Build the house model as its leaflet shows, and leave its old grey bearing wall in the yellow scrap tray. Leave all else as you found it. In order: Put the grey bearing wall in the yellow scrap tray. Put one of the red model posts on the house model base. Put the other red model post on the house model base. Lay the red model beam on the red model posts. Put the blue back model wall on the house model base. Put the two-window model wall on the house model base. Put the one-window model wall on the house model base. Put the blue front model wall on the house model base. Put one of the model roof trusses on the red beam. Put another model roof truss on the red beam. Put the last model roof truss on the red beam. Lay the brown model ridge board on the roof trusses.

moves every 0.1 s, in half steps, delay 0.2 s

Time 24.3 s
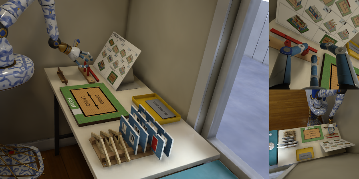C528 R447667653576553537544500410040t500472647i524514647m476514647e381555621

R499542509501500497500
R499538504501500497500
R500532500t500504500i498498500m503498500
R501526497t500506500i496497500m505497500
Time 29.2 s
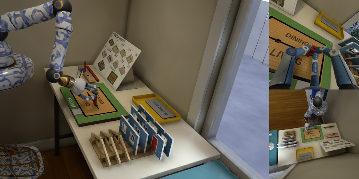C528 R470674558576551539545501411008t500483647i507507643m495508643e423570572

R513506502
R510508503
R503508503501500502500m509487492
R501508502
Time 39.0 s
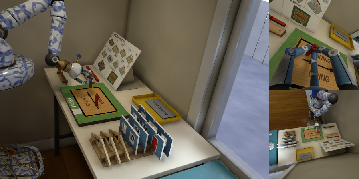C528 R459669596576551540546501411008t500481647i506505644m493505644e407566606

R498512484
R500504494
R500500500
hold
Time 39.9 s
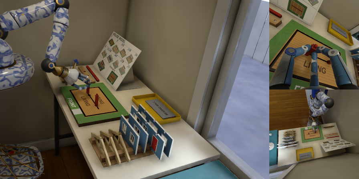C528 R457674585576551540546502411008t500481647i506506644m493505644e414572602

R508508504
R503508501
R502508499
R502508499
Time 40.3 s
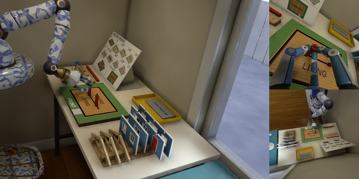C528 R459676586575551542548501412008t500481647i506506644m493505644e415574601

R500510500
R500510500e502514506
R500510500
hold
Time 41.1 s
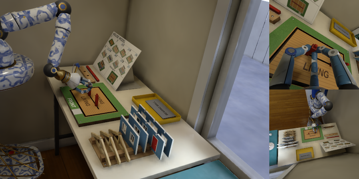C528 R459679586575551542548501412008t500481647i506506644m493505644e416578602

R501508497502496499500t500506498i499496499m501496499
Rt500499500i501500500m499500500
Rt500498500
R500502500i502500500m498501500
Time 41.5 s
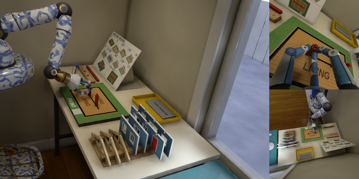C528 R460681586574550545550502414009t500481647i506506645m493506644e418580601

Rt500499499i503501500m497501500
Rt500497499i504502500m495502500
Rt500496499i504502500
Rt500498500i505502501m496502501
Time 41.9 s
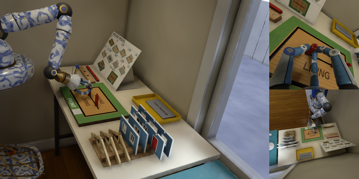C528 R459681586574550545550502414014t500478647i509507645m490507644e418581600

Rt500502500i506502501m496502501
R500494500t500499500i509504501m492504501
R500476500t500497500i509504501m491504501
R498456501501502497500i507503501m493503501
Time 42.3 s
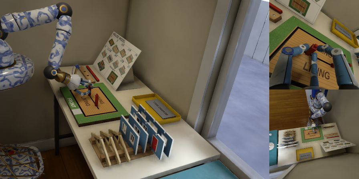C528 R459681586574550545550502414022t500476647i514509645m486509645e418581601

R497434503507510495500m496502501e473442503
R495428510513516493500e468438505
R494446525518522491500e472458510
R491468539522528490500
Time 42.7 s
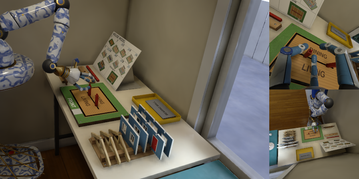C528 R459669586577547542546504411037t500473647i522513646m478513646e414572601

R488486549524530489500
R487496553524530489500
R488500555523530492500
R488500555522532496500
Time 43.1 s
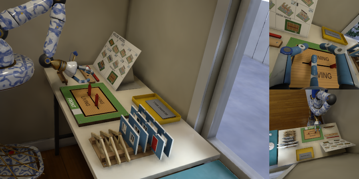C528 R457663595588535532528517406037t500473647i523513646m477513646e409566604

R487500553521532499500e469490532
R490500555520532502500e466486529
R490500556520532508500e466478518
R492502554519530512500
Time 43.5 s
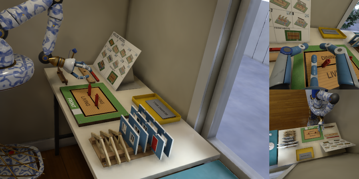C528 R455663606594530516506533406037t500473647i523513646m477513646e404565610

R492502556518530515500
R494502555517528519500
R494502555517526524500
R494504555516522526500
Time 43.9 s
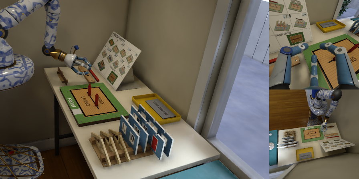C528 R453663618593537499481545413037t500473647i523513646m477513646e397560613

R497504556517520530500
R498504554516518533500
R500506553514516533500
R500506553512514534500
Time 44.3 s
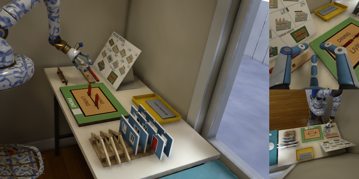C528 R451665630582556490457549424037t500473647i523513646m477513646e394554610

R500508553512512534500
R502508552515510535500
R504510554515510535500
R504510554513510536500
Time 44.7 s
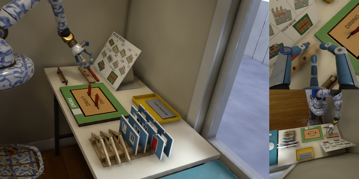C528 R451667641564576488438541433037t500473647i523513646m477513646e395552607

R504512552513510536500
R505514549513512536500
R507516549513512536500
R507516549514510533500
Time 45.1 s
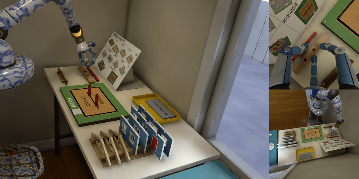C528 R451670653540591491423528443037t500473647i523513646m477513646e403557603

R507518549514512533500
R507522549512512534500
R506536553511508530500
R505548549508506523500
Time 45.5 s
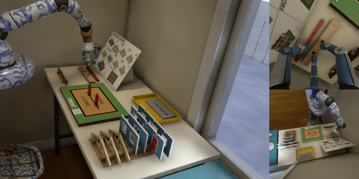C528 R451674664515599497413512452037t500473647i523513646m477513646e412569602

R502548529504504511500
R500540513
R501520502
hold
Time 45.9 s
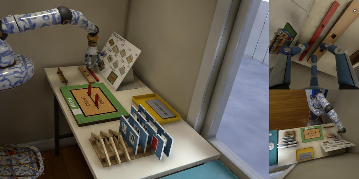C528 R452683673500600501410501456037t500473647i523513646m477513646e416587606

hold
R505510496499502498500
R511520494497502497500
R511528494
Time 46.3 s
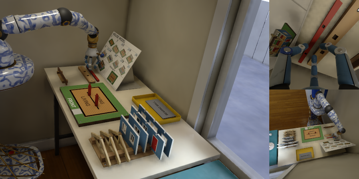C528 R452685673501600501410501456037t500473647i523513646m477513646e417589607

R505530496t500503500i498499500m502499500
R502528499t500505500i496498500m504498500
R502524499t500505500
Rt500505500i496498500m504498500
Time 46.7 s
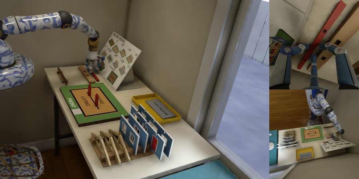C528 R453691672502600500410502457037t500473647i523513646m477513646e417593608

R499504498t500505500i496498500m504498500
R500500500t500505500i496498500m504497500
Rt500501500i496497500m504497500
Ri501500500m504497500
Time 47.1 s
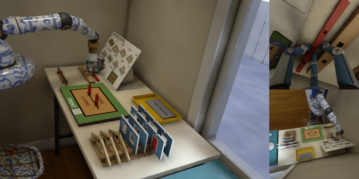C528 R454694672502600500410502456024t500480647i518511647m482511647e417595609

Rt500505498i496497498m504497498
Rt500512495i489493494m510493494
Rt500518491i482489489m516489489
Rt500518491i484488490m515488490
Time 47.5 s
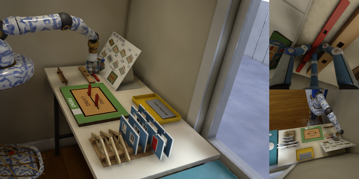C528 R454694672502600500410502456020t500481647i515510646m486509646e417595609

Rt500519491i491488494m510489493
Rt500518492i496488496m506488495
hold
R500496500t500518491i497487495m505487494
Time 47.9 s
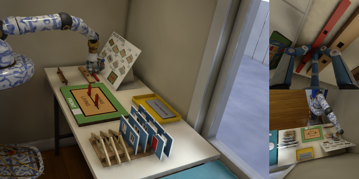C528 R454694672502600500410502456010t500482647i506509643m493509643e417595609

R500484500
R500470500i497486495m504486494
R497454499t500518491i490490492m510490492
R498438494
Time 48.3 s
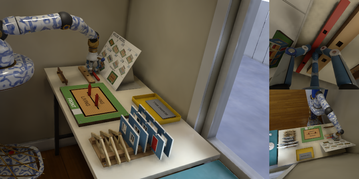C528 R454693672502600500410502456010t500482647i506508643m493508643e417594608

R501424478
R506416458
R509430431500500500500
R513450411
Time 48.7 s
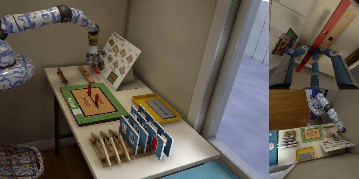C528 R454677669503600500410503457010t500482647i506509643m493509643e417584604

R513472400500500500500
R516484395500500500500
R515488393500500500500
R515490393500498500500
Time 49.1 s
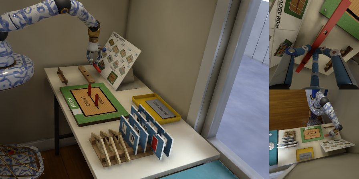C528 R457668649504600501410504456010t500482647i506509643m493509643e418569589

R515490393500498500500
R517488392500500500500i491489493m510489492
R518488394502500499500
R516490395
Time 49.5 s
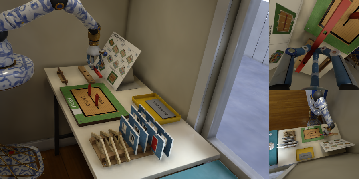C528 R460666626505600501410505456010t500482647i506509643m493509643e418561571

R516490395
R516490395500500500500
R516490395499500498500
R514492395499498498500
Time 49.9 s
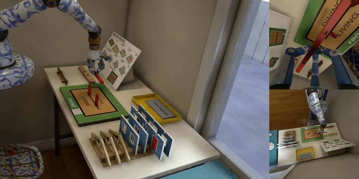C528 R464664602506600502411506456010t500482647i506509643m493509643e414556555

R508500402
R502512415500500500500
R498518439
R493518462500500500500i492488493m509488492
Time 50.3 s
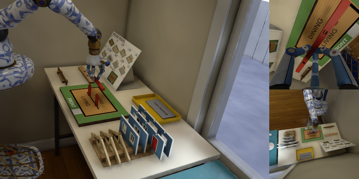C528 R467663580507600503411507455010t500482647i506509643m494509643e409553541

R495510480
hold
hold
hold
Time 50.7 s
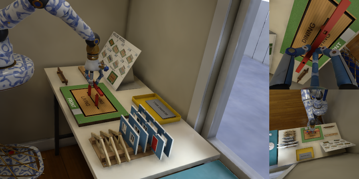C528 R466666573507600503411507455010t500482647i506509643m493509643e408554536

R497510497499502498500
R496520495501502496500
R497518497
R499510498
R500508500
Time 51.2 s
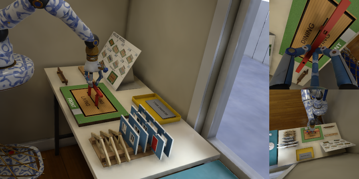C528 R465669572508600503411508456010t500482647i506509643m493509643e408554536

R500508500
R500508500
R500508500
hold
